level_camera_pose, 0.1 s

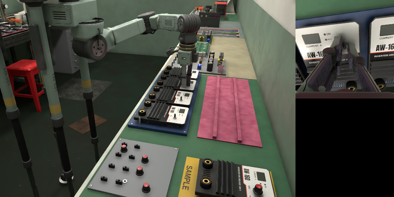R 157 411 965, 0 100 0, -40 0 -92, 10. Base. Camera 1264, 0 45 89, 100 0 0
R539603491500600500460500408010 B500500500

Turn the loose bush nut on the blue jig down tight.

R539603491500600500460500408025
